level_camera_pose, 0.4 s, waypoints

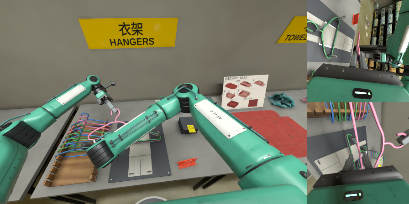R -186 536 287, -6 76 64, -8 -65 76, 30. L -218 466 428, 64 53 -56, 7 -77 -64, 6. Base. Camera 743, 0 68 73, 100 0 0
R454634322494576564492435576030 L446617357564553444507423436006 B500500500

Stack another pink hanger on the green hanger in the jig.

R450639328 L446617357564553444507423436000
